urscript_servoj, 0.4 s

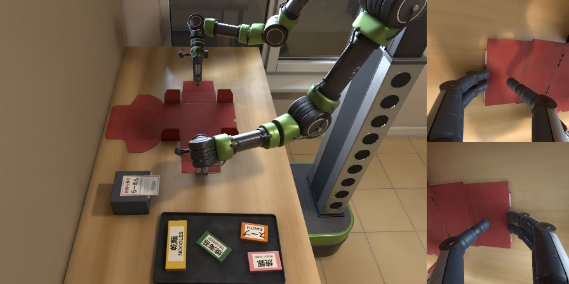R joints 18 17 74 52 -105 80, 548 -255 22, 0 23 -97, 0 -97 -23, 31, tips 0 -24 146, 12 24 147, -12 24 147. L joints 18 17 74 53 -105 80, 547 252 23, 0 -24 -97, 0 -97 24, 31, tips 0 24 145, 12 -24 147, -12 -24 147. Torso joints 659. Base. Camera 575 1018 928, -6 -69 -72, -100 5 3
servoj([0.3203, 0.2990, 1.2972, 0.9118, -1.8374, 1.3961]) # right
rq_move(193) # right
set_thumb([0.000, -0.024, 0.146]) # right
set_index([0.012, 0.024, 0.147]) # right
set_middle([-0.012, 0.024, 0.147]) # right
servoj([0.3197, 0.2991, 1.2940, 0.9224, -1.8389, 1.3966]) # left
rq_move(193) # left
set_thumb([0.000, 0.024, 0.145]) # left
set_index([0.012, -0.024, 0.147]) # left
set_middle([-0.012, -0.024, 0.147]) # left
set_torso([0.659])
set_base([0.000, 0.000, 0.0000])

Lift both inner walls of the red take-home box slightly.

servoj([0.3157, 0.2978, 1.3327, 0.9268, -1.8611, 1.4290]) # right
set_index([0.012, 0.023, 0.147]) # right
set_middle([-0.012, 0.023, 0.146]) # right
servoj([0.3121, 0.2967, 1.3356, 0.9311, -1.8636, 1.4287]) # left
rq_move(194) # left
set_index([0.012, -0.023, 0.146]) # left
set_middle([-0.012, -0.023, 0.147]) # left
set_base([0.000, 0.000, -0.0001])
